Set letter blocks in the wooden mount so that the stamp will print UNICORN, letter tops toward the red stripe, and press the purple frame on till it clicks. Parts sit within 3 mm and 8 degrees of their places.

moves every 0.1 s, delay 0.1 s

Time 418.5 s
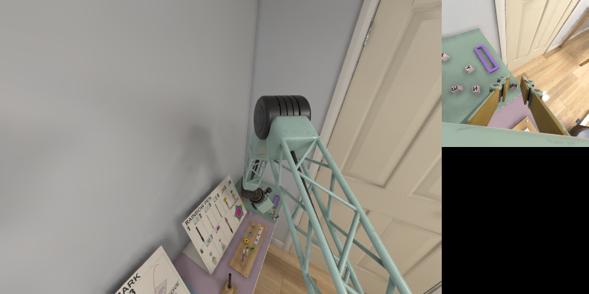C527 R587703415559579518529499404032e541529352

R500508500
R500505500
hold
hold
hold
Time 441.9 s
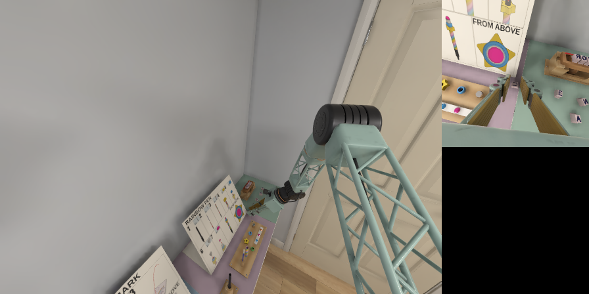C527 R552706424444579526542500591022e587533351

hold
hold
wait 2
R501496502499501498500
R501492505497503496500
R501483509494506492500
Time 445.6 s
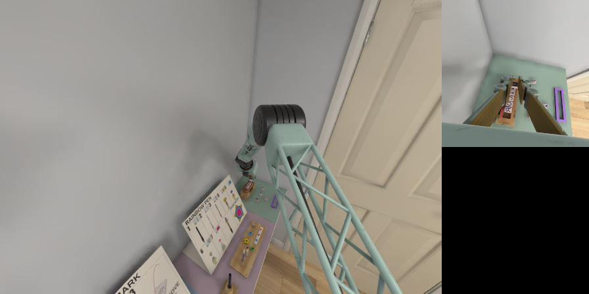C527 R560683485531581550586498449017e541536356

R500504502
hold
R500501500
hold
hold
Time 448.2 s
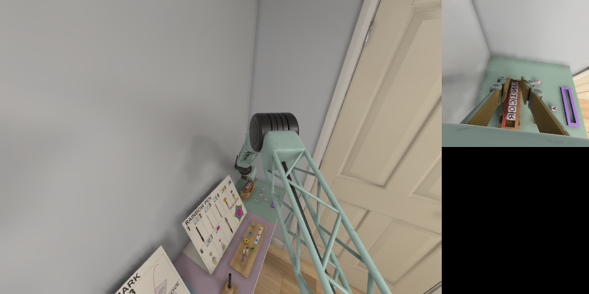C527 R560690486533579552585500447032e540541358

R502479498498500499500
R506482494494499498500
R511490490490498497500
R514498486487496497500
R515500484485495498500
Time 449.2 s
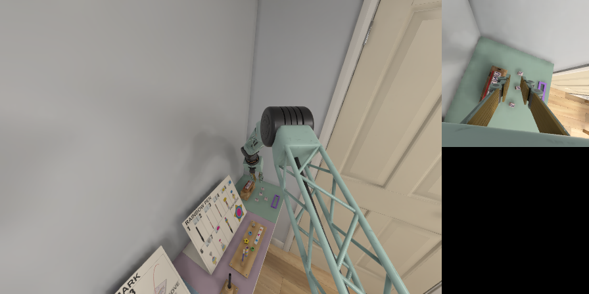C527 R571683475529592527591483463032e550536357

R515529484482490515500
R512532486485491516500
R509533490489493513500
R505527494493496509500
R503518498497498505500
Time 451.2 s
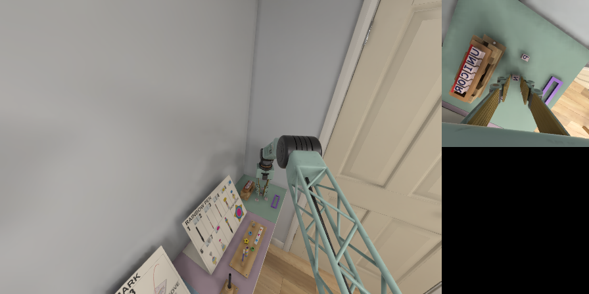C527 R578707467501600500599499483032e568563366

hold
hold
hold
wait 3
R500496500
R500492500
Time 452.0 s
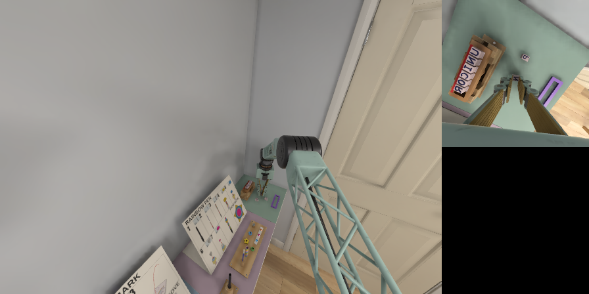C527 R578707467501600500599499483017e568563366

R498482500500501500500
R495474499500502500500
R483466498499506500500
R470464498499510500500
R457468496499514500500
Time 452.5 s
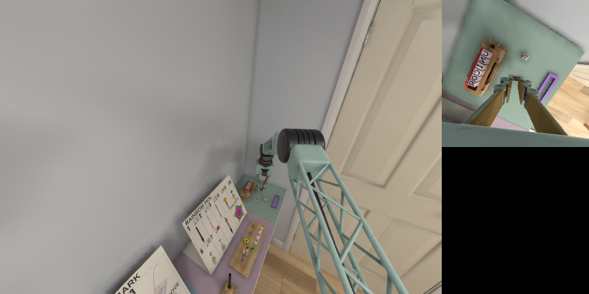C527 R575696467500600501598500479017e566554363

R450473495499517500500
R450483496499517500500
R456493496499515500500
R470501498499511501500
R484502499499506501500
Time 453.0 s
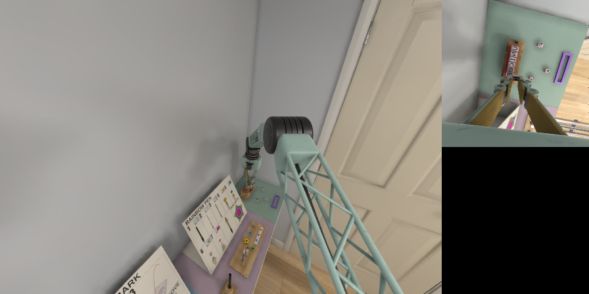C527 R551685464502600500587499451017e551544360

R494504500500502502500
R498503500
hold
hold
hold
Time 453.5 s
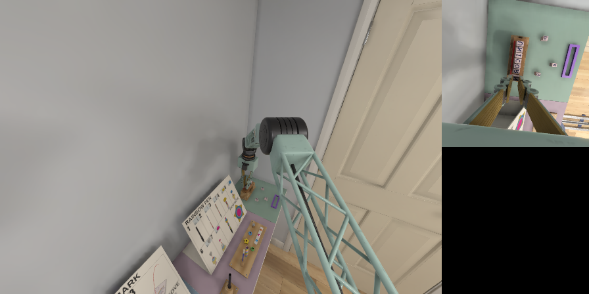C527 R546686464500600500585500447017e549545360

R500502500
R500504500
R500506500
R500506500
R500506500
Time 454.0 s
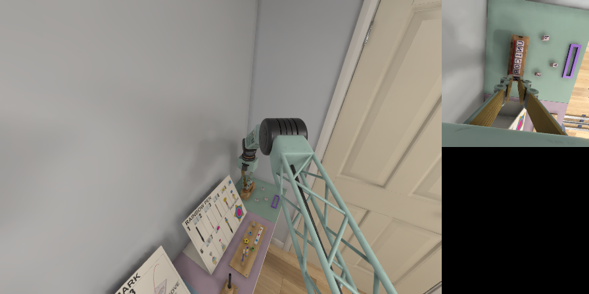C527 R546688464500600500585500447017e549546361

R500505499
R500505499
R500505500
R500506500
R500506500
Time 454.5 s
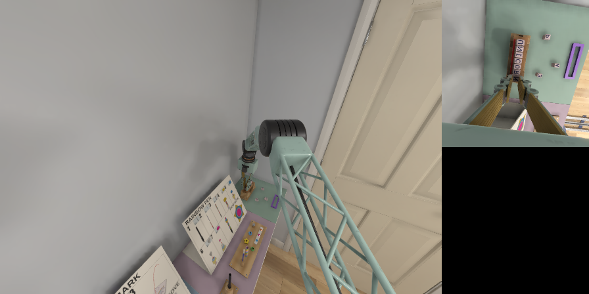C527 R546690464500600500585500447017e549547361

R500505500
hold
R500500500500500500515
hold
hold
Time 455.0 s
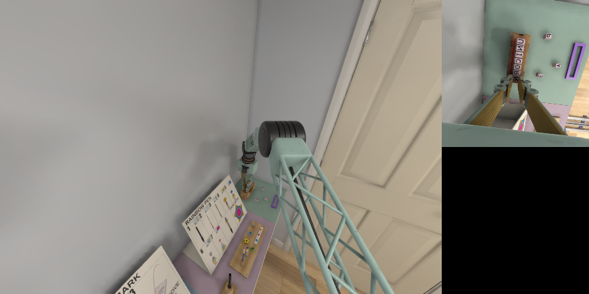C527 R546692464500600500585500447017e549548362

hold
hold
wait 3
R500497500
R500492500
R502482500
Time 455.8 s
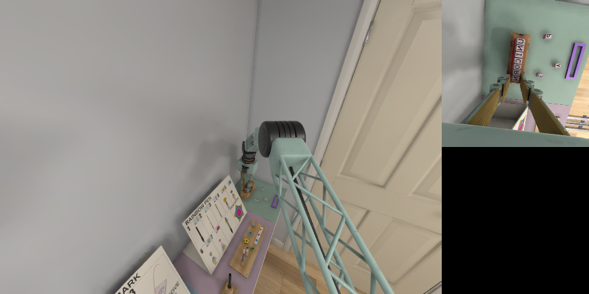C527 R546691463500600500585500447032e549547361

R505474499500500500524
R516473496
R529477493499500500500
R543487491
R550496490499499500500
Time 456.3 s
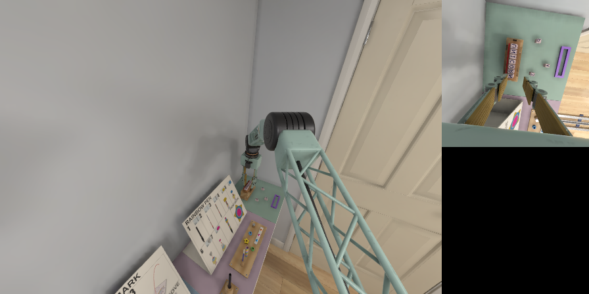C527 R555679462501600500585499447056e556538357

R552506489
R552515488499499500500
R553524488
R553530488
R550532489
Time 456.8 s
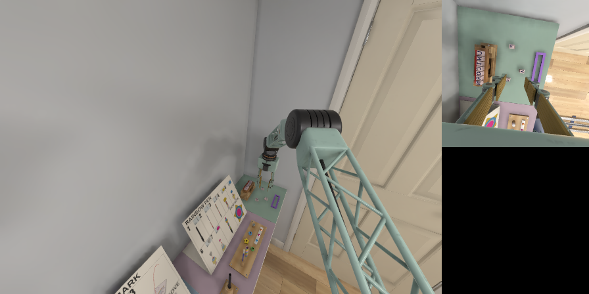C527 R581684456500600499586500448056e570539357

R546531490501499499500
R534530492
R520526495
R508518498
R502510500
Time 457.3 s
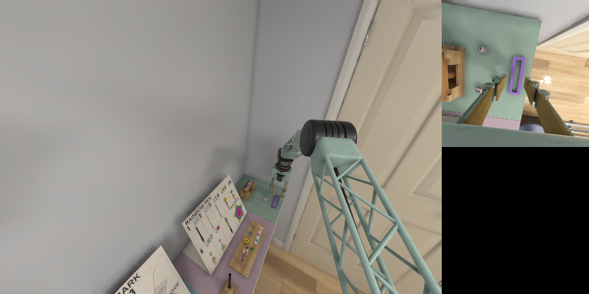C527 R602702452499600499586500449056e584549359

hold
hold
hold
R500504500
R500508500
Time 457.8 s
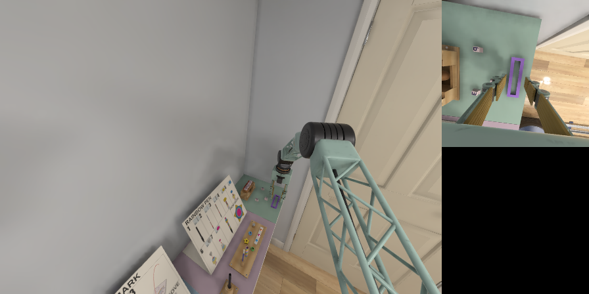C527 R602703452500600500586500449056e583549359

R500512500
R500512500
R500509500
R500505500
hold
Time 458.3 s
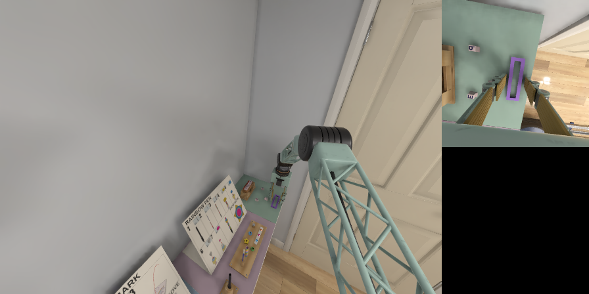C527 R602708452500600499586499449056e583553360

R500501500500500500460
R500500500500500500460
R500500500500500500460
R500500500500500500460
R500500500500500500490
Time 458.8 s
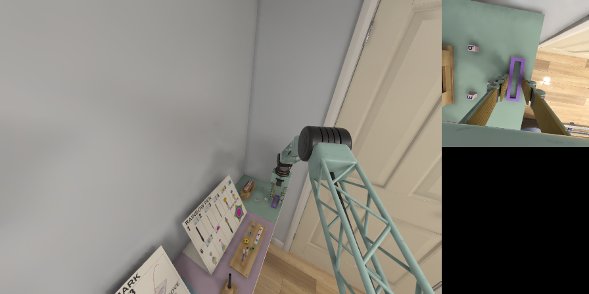C527 R602709452500600499586499449039e583553360

R500500500500500500490
R500500500500500500490
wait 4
R499497501
R498492501
R491482505
R481473509
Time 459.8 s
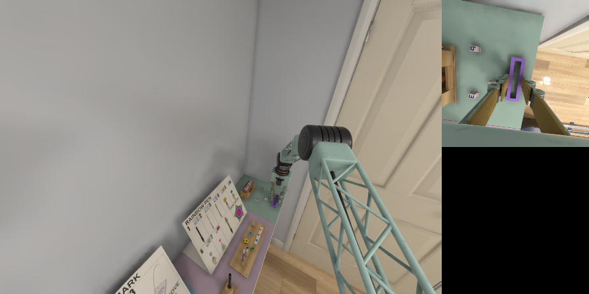C527 R601705453500600500586500449039e582550360

R468467516499500500500
R458465522
R453467524498501500500
R452472524
R452483525
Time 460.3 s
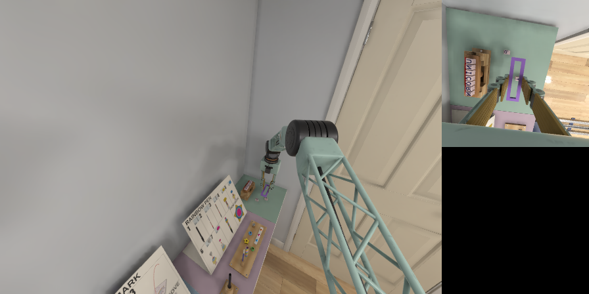C527 R579687463501600498585498448039e568548361

R452492525
R454499525501501501500
R457502522502501501500
R469503516
R481505510
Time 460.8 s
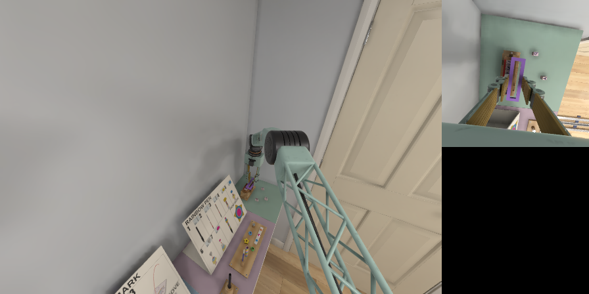C527 R557685474501600498585498447039e556558365

R492504505502501501500
R498505501
hold
hold
hold
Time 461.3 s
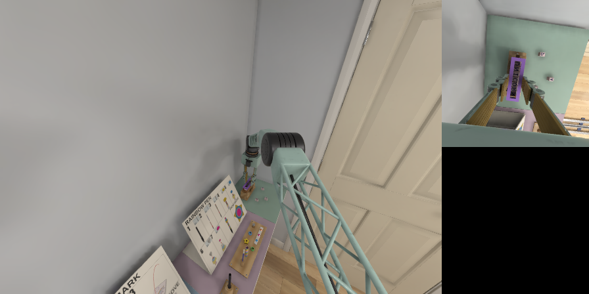C527 R554687476500600500585500447039e553560366

hold
R500501501499499500500
R500502501
R500504500
R500505499
R500505500
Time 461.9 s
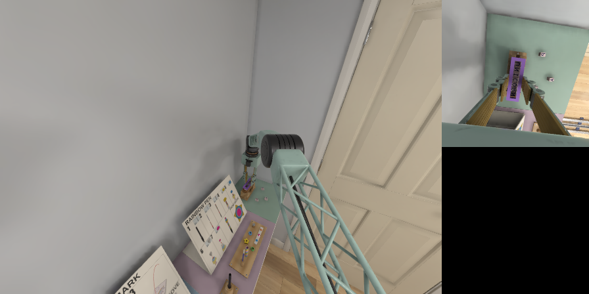C527 R554688476500600499585499447039e553562366

R500505500
R500507500
R500500500500500500500
hold
R500496500
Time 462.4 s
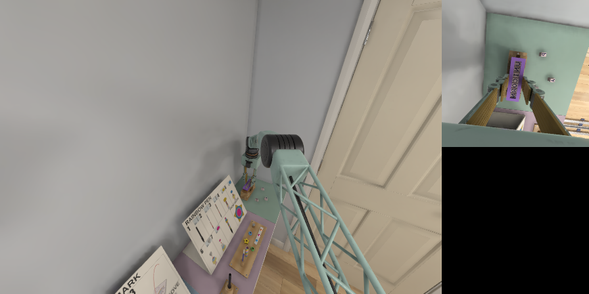C527 R554689476500600500585499447039e553561366

hold
hold
hold
hold
R500498500
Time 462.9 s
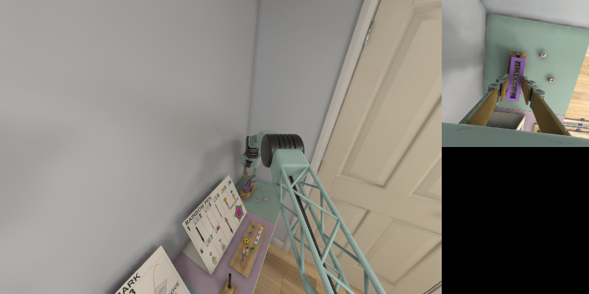C527 R554688476500600500585500447039e553561366

R500496500
R500496499
hold
R500500500
hold
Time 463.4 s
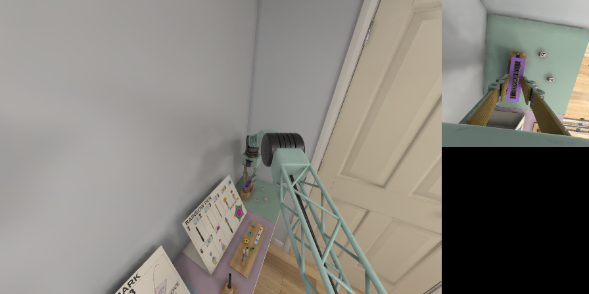C527 R554687476500600500585500447039e553560366

hold
hold
R500501500
R500503500
R500504500
R500505500
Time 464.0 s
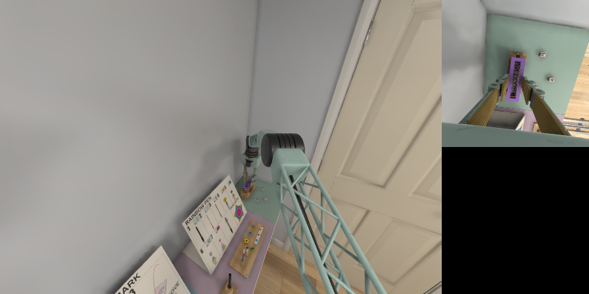C527 R554688476500600500585500447039e553561366

R500505500
R500505500
R500505500
R500504500
R500503500
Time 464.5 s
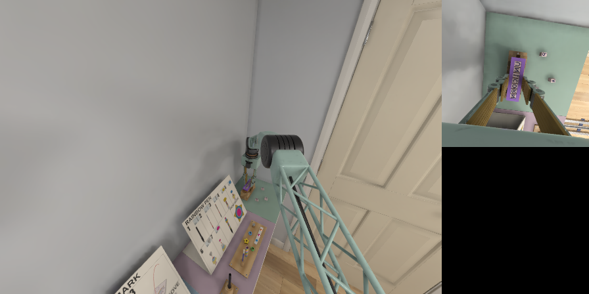C527 R554691476500600500585500447039e553563367

hold
hold
R500503500
R500506500
R500509500
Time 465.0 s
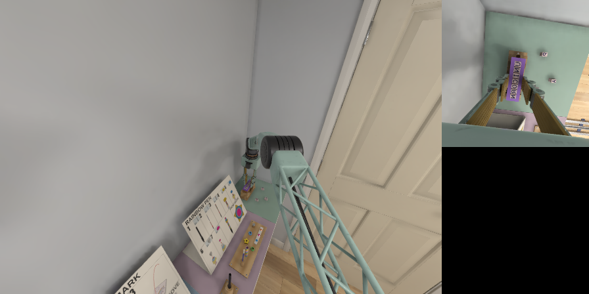C527 R554691476500600500585499447039e553563367

R500512500
R500514500
R500514500
hold
hold
R500510500
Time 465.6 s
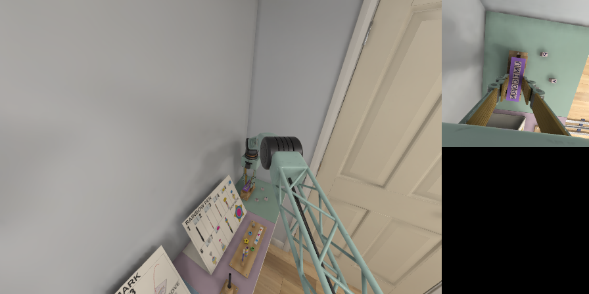C527 R554692477500600500585499447039e553564367

R500506500
R500503500
R500501500
R500500500
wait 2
R500500500500500500518
hold
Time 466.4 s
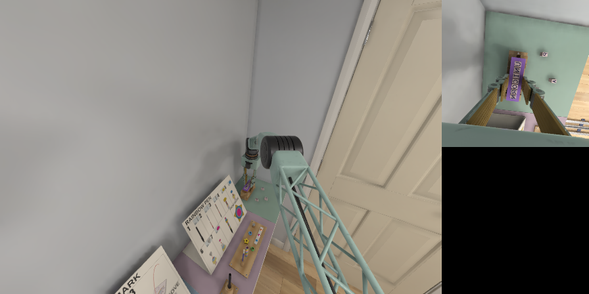C527 R554691476500600500585499447039e553563367

hold
hold
hold
hold
R500499499501499501500
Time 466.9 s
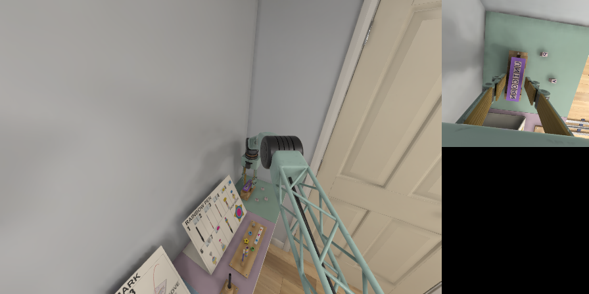C527 R554691476500600500585500447057e553563367

R500495498502499504500
R500487495504498508500
R500478492508497513500
R500470488511498517500
R500463485513499519500
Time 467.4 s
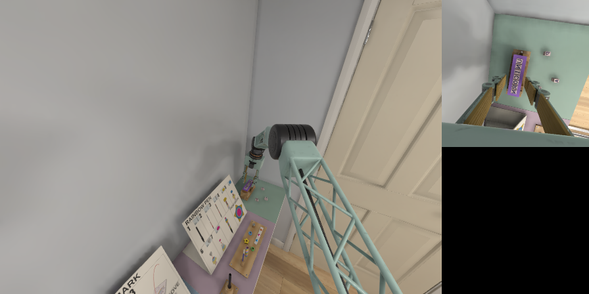C527 R553683473484598510585519452057e561545360

R500462485513499519500
R501461484512499518500
R501466485511500516500
R500476485510501515500
R499485485509502513500
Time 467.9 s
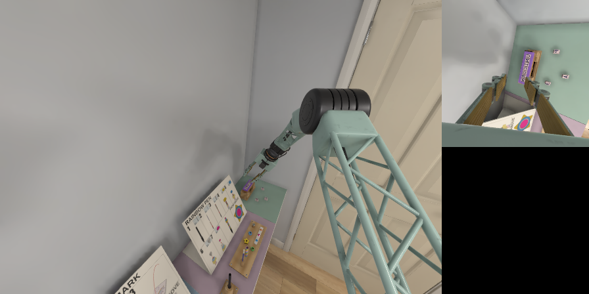C527 R553666465460586530576550459057e572523348

R501494486509502511500
R501497488507502509500
R501500493504502506500
R500500497
hold
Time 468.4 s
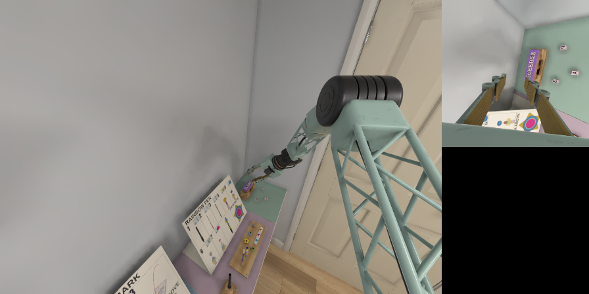C527 R553663459450575543566566463057e580516342

hold
R500500499
hold
hold
hold
R500500500501500500500
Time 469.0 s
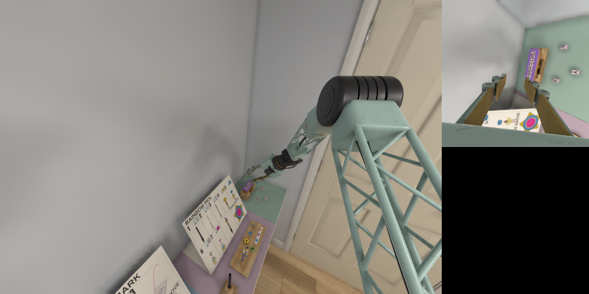C527 R553664459449575543566565463057e580516342

hold
R500500500500500500500
hold
hold
hold
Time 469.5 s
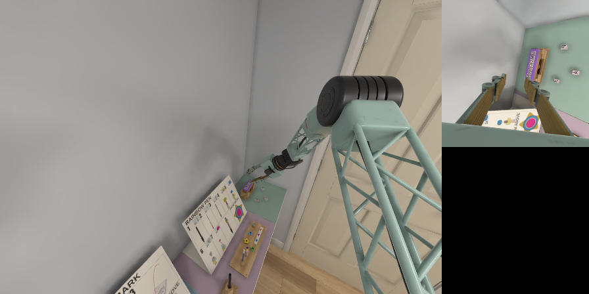C527 R553664459449575543566566464057e580516342

hold
hold
hold
hold
hold
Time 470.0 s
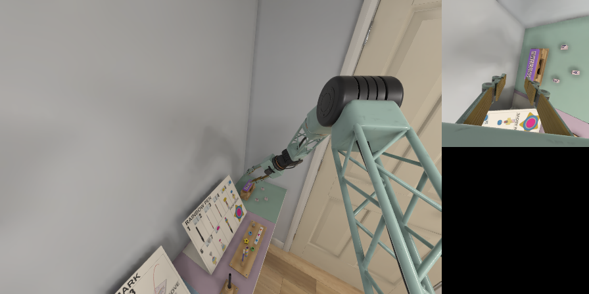C527 R553664459449575543566566464057e580516342

done
